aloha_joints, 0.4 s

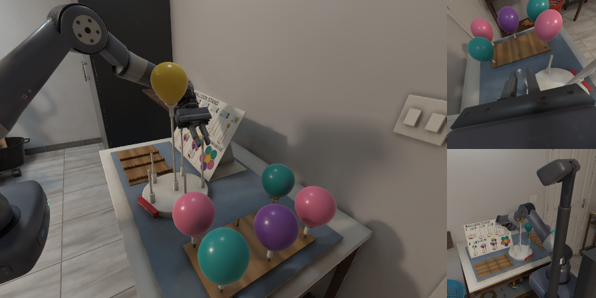R joints -18 58 56 -48 91 120, 614 8 1051, -3 -80 -60, -100 3 1, 22. Torso joints 578. Base. Camera 321 -548 1340, 50 74 -45, 84 -54 5
[-0.319, 1.018, 0.970, -0.845, 1.581, 2.096, 0.20, 0.578, 0.000, 0.000, 0.000]

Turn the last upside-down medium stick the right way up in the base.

[-0.318, 1.020, 0.967, -0.845, 1.581, 2.094, 0.00, 0.578, 0.000, 0.000, 0.000]
